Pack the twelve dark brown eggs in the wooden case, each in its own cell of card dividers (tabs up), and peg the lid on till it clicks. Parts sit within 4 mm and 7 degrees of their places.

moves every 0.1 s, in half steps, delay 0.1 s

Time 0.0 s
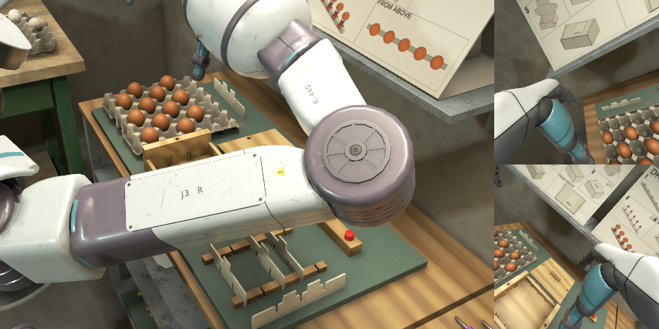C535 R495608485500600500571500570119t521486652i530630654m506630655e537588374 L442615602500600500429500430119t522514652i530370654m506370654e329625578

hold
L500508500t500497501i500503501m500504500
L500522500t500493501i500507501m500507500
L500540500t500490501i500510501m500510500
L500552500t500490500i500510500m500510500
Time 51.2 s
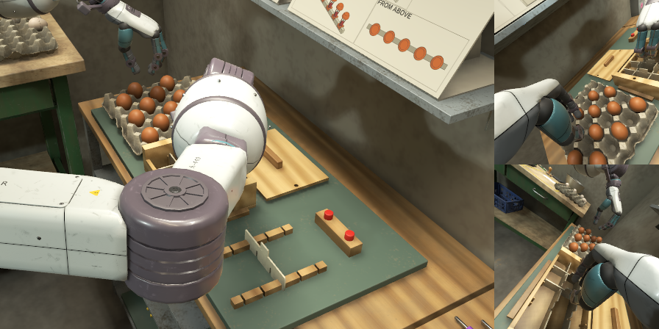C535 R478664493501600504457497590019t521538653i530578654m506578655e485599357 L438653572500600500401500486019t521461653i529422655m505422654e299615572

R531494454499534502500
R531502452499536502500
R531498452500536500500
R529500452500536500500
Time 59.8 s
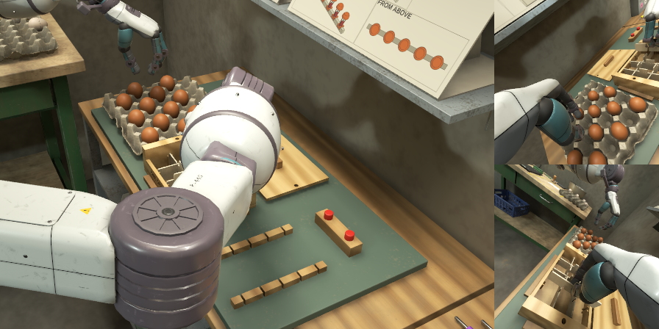C535 R482667485498600505449495586000t522549653i529567654m506567655e484601352 L438653572500600500401500486019t521461653i529422655m505422654e299616572

R499522498499496498500
R501526498499498498500
R500528500
R500528500
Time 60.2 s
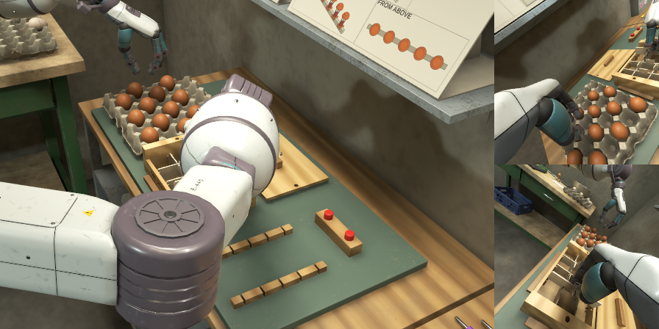C535 R482672485499600504447496585000t522549653i529567654m506567655e484603352 L438653572500600500401500486019t521461653i529422655m505422654e300616572

R500530500
R500530500e499508502
R500528500
R500516500
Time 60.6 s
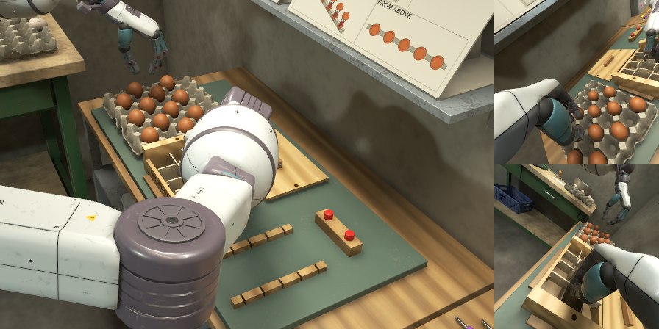C535 R482678485499600504447496585000t522549653i529567654m506567655e484606353 L438654572500600500401500486019t521461653i529422655m505422654e300616572

hold
hold
hold
Rt501515495m500492496 Lt500506502i500493502m501504497
Lt500521503i498476503m501517482
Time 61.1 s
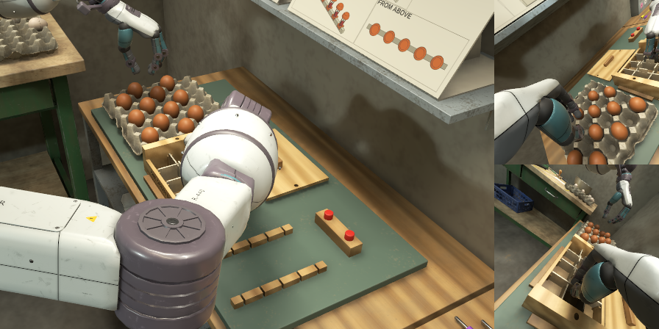C535 R482679485499600504447496585000t522549653i529567654m506567655e484606353 L438653572500600500401500486021t521463654i529420655m506423654e300616572

Lt500535502i494460501m502524460
Lt500540498i493460496m502517449
Lt501532495i495474494m502505462
Lm501499481
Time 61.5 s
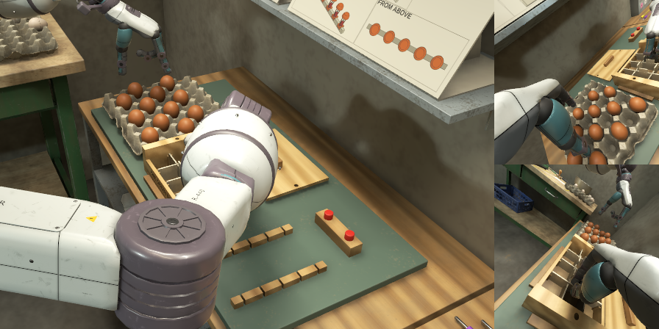C535 R482679485499600504447496585000t521549653i529567654m505567654e484606353 L438653572500600500401500486073t521506654i523378655m508447600e300616572

Lt500508498m500499493
hold
Lm500500499
hold
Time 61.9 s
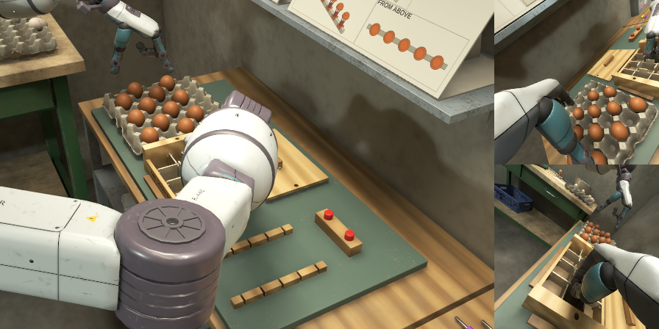C535 R482679485499600504447496585000t521549653i529567654m505567654e484606353 L438654572500600500401500486082t521514652i522376655m509446593e300616572

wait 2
Rt500510497i500494498m501495498 Lt500493501i499502500
Rt500502499i500499499m500499499 Lt500490501i499506500
Rt500499500i500501500m500501500 Lt500488501i499508500
Lt500489500i500505498
Ri500501500m500501500 Lt500489500i500503498
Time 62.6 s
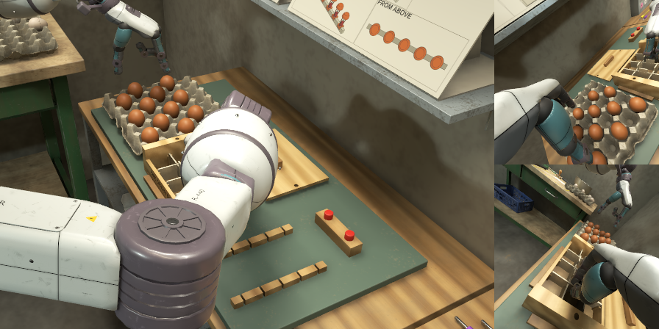C535 R482679485499600504447496585001t521547653i529569654m505568655e484606353 L438653572500600500401500486065t522502653i521386656m509446593e300616572

Rt500499500i500501500m500501500 Lt500489500i500504499
Rt500496500i500504500m500504500 Lt500489500i500507500
Rt500492500i500509500m500508500 Lt500489500i500510500
Rt500492500i500511500m500508500 Lt500489500i500510500
